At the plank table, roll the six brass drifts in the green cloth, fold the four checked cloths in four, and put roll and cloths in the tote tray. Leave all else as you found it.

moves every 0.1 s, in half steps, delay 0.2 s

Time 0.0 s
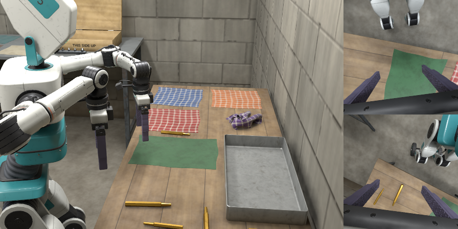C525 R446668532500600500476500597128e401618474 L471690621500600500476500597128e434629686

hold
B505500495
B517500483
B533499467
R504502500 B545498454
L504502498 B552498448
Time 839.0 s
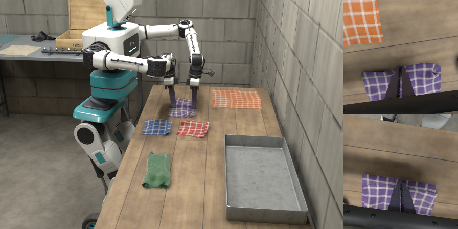C525 R503719757514599499509500600004e483641684 L529719755497600500491500400007e519629825

R498464500 L502464500500500502500e498478498
R500462500 L502462500
R500460498 L500460500500500502500
R498460500e498470500 L500460500
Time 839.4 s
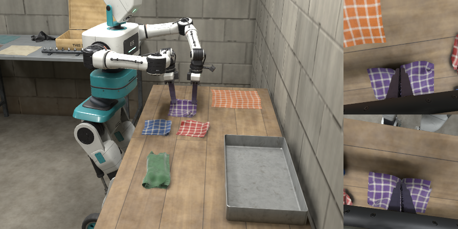C525 R503712757514599499509500600004e483637684 L529712754495600500491500400002e519626825

R500460500e500472502 L500460500e496480500
R500460500 L500460502500500502500
R500462500 L502460500
R500464500 L500464500
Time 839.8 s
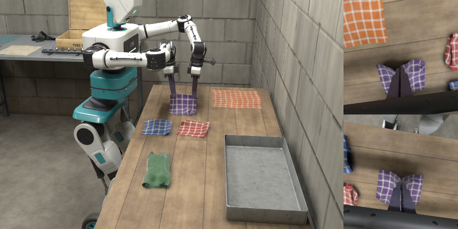C525 R503703757514599499509500600004e483632683 L529703755494600500491500400002e518622826

R502460498 L502460500
R502460496500498502500 L504460500500498502500
R505462495498494502500 L506460501500494502500
R507462495498490502500 L508462501500490502500e494478499
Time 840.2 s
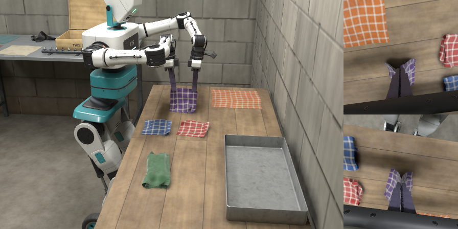C525 R503694757514599499509500600004e483628683 L529694755493600500491500400002e517618827

R505466495500490502500 L506466501500490502500
R505470491500492502500 L506470501500492502500
R505476493500492502500 L506476501500494502500
R506480497500494500500 L506482501500494500500
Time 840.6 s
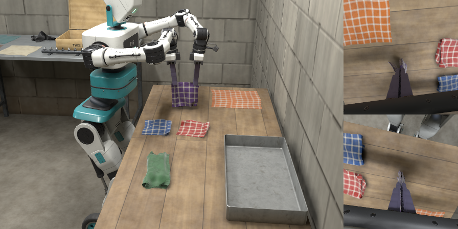C525 R504686755513599500503500600004e482624682 L531686755492600500498500400002e516614827

R502490498 L502490500
hold
hold
hold
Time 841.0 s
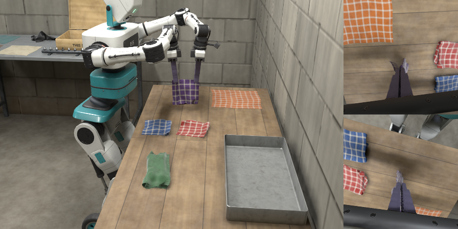C525 R505683755513599500499500600004e481623681 L532683755491600500501500400002e516613827

R500500500
hold
hold
hold
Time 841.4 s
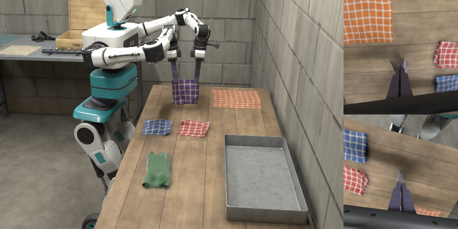C525 R505683755513599500499500600004e481623681 L532683755491600500501500400002e516613827

hold
hold
hold
hold
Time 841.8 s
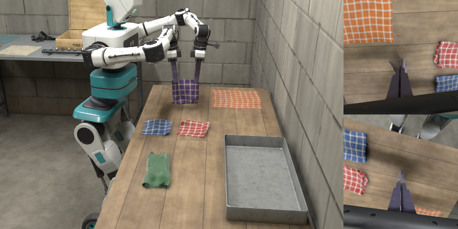C525 R505683755513599500499500600004e481623681 L532683755491600500501500400002e516613827

hold
hold
hold
hold
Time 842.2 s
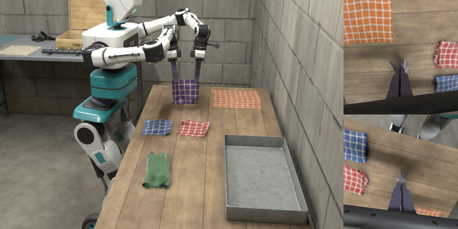C525 R505683755513599500499500600004e481623681 L532683755491600500501500400002e516613827

hold
hold
hold
hold
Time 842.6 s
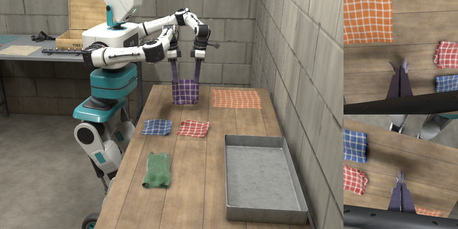C525 R505683755513599500499500600004e481623681 L532683755491600500501500400002e516613827

hold
hold
hold
hold
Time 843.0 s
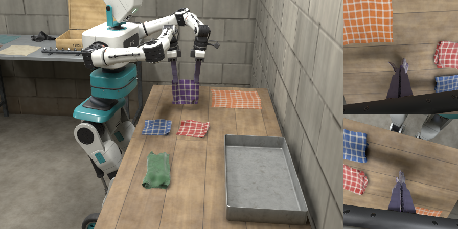C525 R505683755513599500499500600004e481623681 L532683755491600500501500400002e516613827

R511500491498490500500 L510500499498492500500
R524498481496482500500 L520498496496482500500
R535498472494476501500 L529498493494474501500
R542498467492470501500 L533498492494470499500
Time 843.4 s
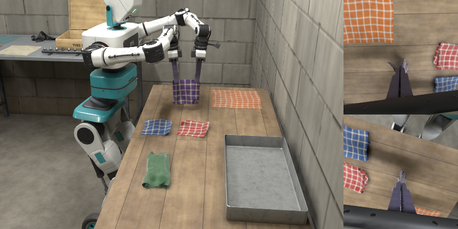C525 R507683753513599500494501600004e481623681 L533683755491600498505499400002e516613827

R546498464492468501500e495496489 L537498492492468499500
R548498462492468499500 L537496492492468499500
R548496462492466499500 L535498492492466501500e500498500
R546496462492466499500 L535498490492466499500
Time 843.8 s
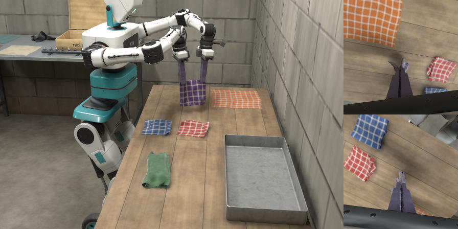C525 R516682746512599497472506596004e480623679 L541682753492599491528494404002e516614828

R546498464492466499500 L537498488492468499500
R548498464492468499500 L537498488492468499500
R550498462490470497500 L537498486490468497500
R552498462489470493500 L536498484489470493500
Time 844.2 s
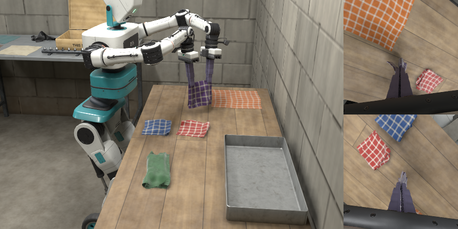C525 R527682738513599495449512585004e479623677 L549682751495599484551488415002e516614828

R554500464491472489500 L538500481489474491500
R556500463491474489500 L538500480489474489500e500494498
R558500463491474489500 L538500478491474489500e498492496
R556500463490474487500 L536500478491476489500e499496494
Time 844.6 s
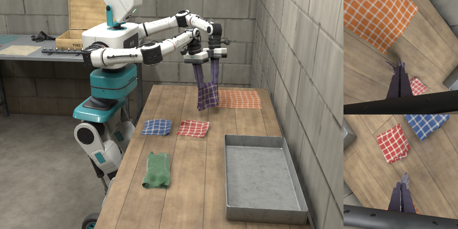C525 R538682729520598491432520571004e479623676 L557682747505597476568479429002e516615828

R556502463490474487500 L536502478489476489500e501498494
R556502463489474489500 L535500476489474489500
R556500463489474489500 L535500476489474489500
R556500463491474489500e495502491 L538500478489474489500
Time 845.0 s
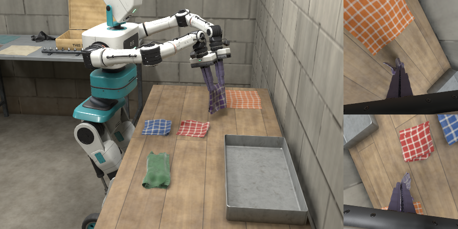C525 R549682722529595489423530557004e479624675 L564682742516594471577470443002e516614827

R556502463491474489500e495500491 L538502478491474489500
R556502465490476487500 L536502478491476489500
R557504467490476487500 L536502480491476489500
R559504471490478487500 L540506481491478489500
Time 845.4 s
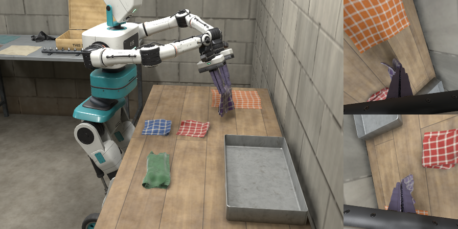C525 R563682713540591488416541535004e478624674 L573682736531590468584459465002e516614824

R560506475494482487500 L546506483492482487500
R562508479496484486500 L549508484494484487500
R562510481496486486500 L551510484496486486500e498506464
R560510481496488486500 L549510486496488486500
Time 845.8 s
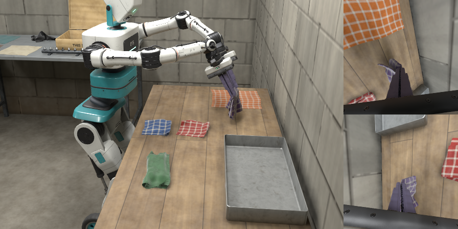C525 R576683706549586491416550520004e479628674 L582683732543584468584450480002e516615819

R552510484496490486500 L543508489496488486500
R545508489497492488500 L537508492497490488500
R537506490497494492500 L530506495499492492500
R529504493497496492500 L522504495499494494500
